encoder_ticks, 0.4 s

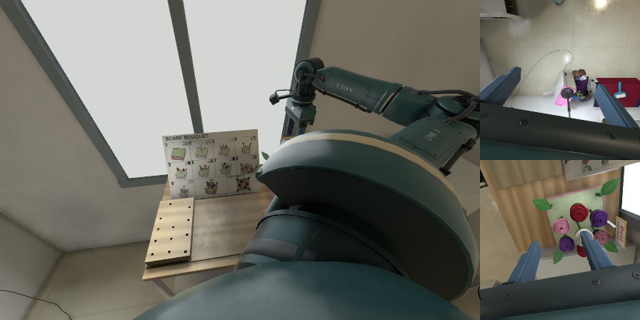R joints 86 120 -79 106 -86 97 -57, 197 -597 333, 0 0 -100, 68 -73 0, 60. L joints 120 88 -88 133 114 -112 79, 268 337 419, 0 -1 -100, -48 88 -1, 110. Torso joints 476. Base. Head -57 40. Camera 76 -71 653, 42 -64 -64, -84 -55 0
3025,3415,1151,3252,1074,3147,1399,60,3415,3045,1045,3560,3349,777,2942,110,476,0,0,2048,1402,2504

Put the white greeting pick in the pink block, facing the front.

done
